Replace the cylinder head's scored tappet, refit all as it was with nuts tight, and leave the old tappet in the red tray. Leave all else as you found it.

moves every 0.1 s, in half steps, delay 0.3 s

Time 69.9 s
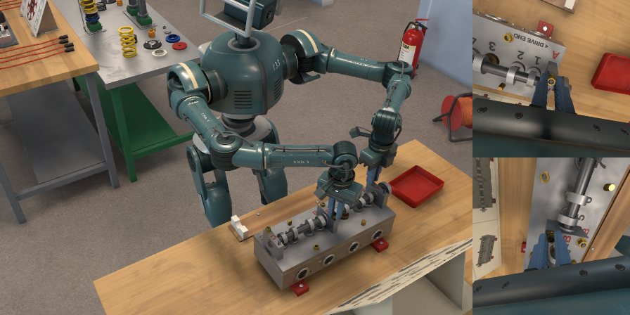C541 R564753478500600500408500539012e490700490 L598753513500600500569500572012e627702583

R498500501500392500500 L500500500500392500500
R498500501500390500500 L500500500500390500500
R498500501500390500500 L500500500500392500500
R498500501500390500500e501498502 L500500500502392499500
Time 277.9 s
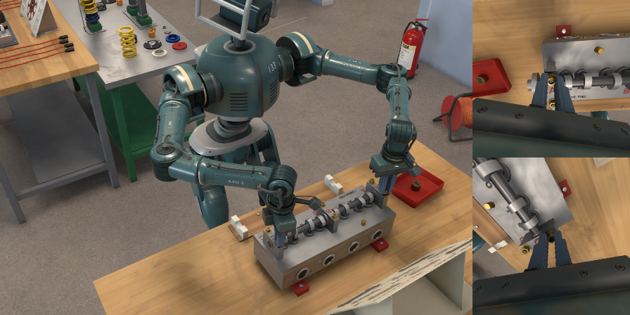C541 R523752455500600500500500400012e453701481 L605753502501600500400501498012e620701575

R500502500500612500500 L500500500500612500500
R500502500500610500500 L500500500500610500500
R500502500502612499500e499504498 L500500500500612500500e500498500
R501502502500610500500 L500500500500612500500
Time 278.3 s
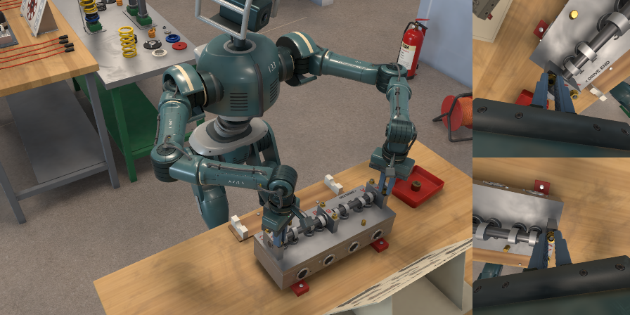C541 R523753455500600500426499433012e453702481 L605753502501600500431500573012e620701575

R501502502500612500500e499496498 L500500500500614500500
R501502502502612499500 L500500500500612500500
R501502502502610499500 L500500500500610500500
R501502502500610500500e500500500 L500500500500610500500e500506500
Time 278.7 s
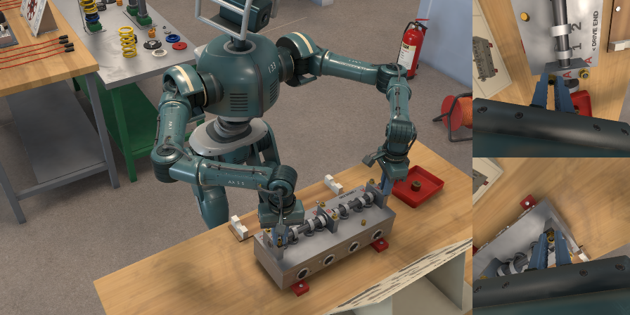C541 R523753455500600499401500510012e453702481 L605753502501600500509500600012e620701575

R501502502500610500500e499496498 L500500500500610500500e500496500
R501502502502606499510 L500500500500606500510
R501502502502566499500 L500500500500566500500
R500500500500524500500 L500500500500524500500
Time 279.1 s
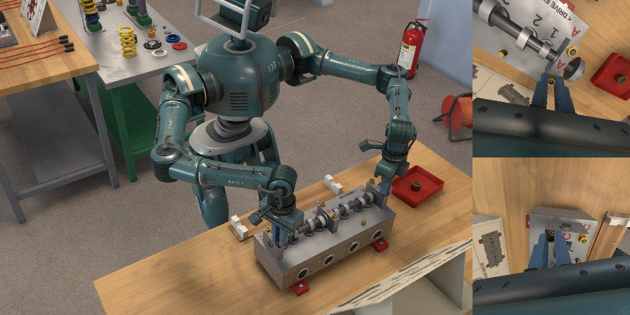C541 R523753455500600499440500580012e453701481 L605753502501600500579499561012e620701575

hold
hold
hold
R502500499500454500500 L500502500500454500500
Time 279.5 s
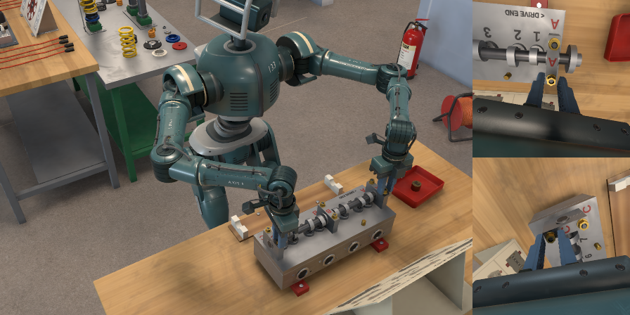C541 R523753456500600500467500594022e453702481 L605753502501600500594499535022e620701575

R502500499500410500500e501502497 L500500500500410500500e500498500
R500500500500394500500 L500500500500394500500
R500500500500392500500e499496498 L500498500500394500500
R500500500500392500500 L500500500500392500500
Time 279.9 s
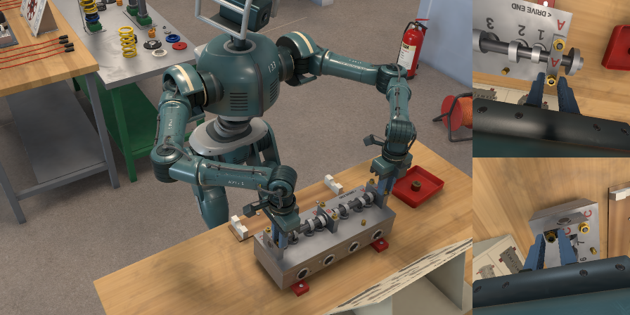C541 R523753456500600500438500578022e453702481 L605753502501600500577499564022e620701575

R500500500500392500500 L500500500500390500500
R500500500500392500500 L500502500500392500500e499496503
R500500500500392500500e501496502 L500500500500394500500
R500500500500392500500 L500498500500392500500
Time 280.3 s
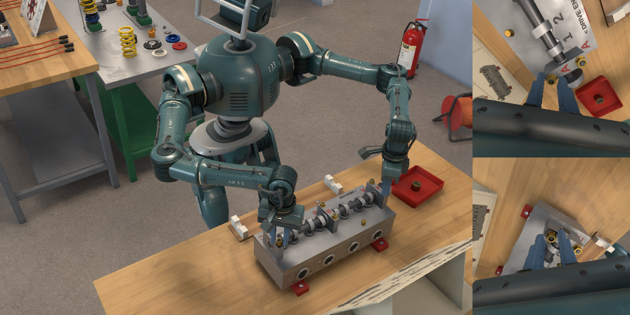C541 R523753456499600500400499510022e453702481 L605753502501600500507500600022e620701575

R500498500500392500500 L500498500500392500500
R498502501500392500500e498498501 L500502500500392500500
R500500500500392500500 L499500498500392500500
R500500500500392500500 L500500500500392500500
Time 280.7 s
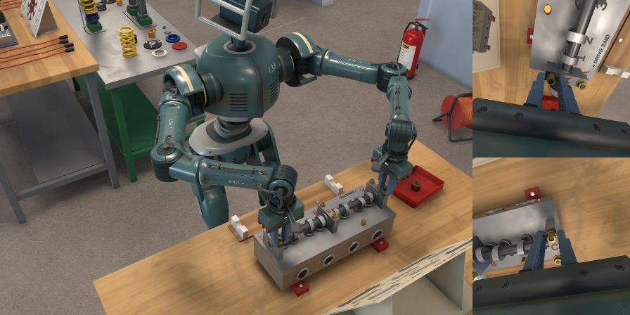C541 R523753456499600500424499435022e453702481 L605753502501600500434500575022e620700576

R500502500500392500500 L500500500500392500500
R500500500500392500500e499504498 L500500500500392500500e500496500
R500500500500392500500e500492500 L500500500500392500500e499494498
R500500500500392500500 L500500500500392500500
